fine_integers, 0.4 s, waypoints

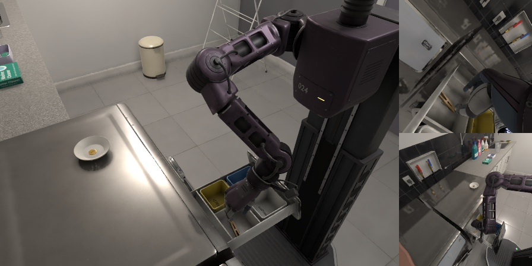R 397 73 76, -1 -9 -100, 100 -6 -1, 19, tips 12 17 104, 12 61 105, 6 37 63, -8 34 56, -18 33 50. Camera 716 401 758, -39 -64 -66, -85 52 0
39728,7312,7632,22418,21158,-1087,1914,1249,1738,10426,1247,6146,10536,555,3677,6283,-813,3395,5598,-1826,3299,5013

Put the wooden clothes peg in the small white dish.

39688,7242,1289,22404,21163,-1078,1917,1262,1783,10429,1224,6164,10531,552,3619,6235,-814,3357,5578,-1814,3308,5015
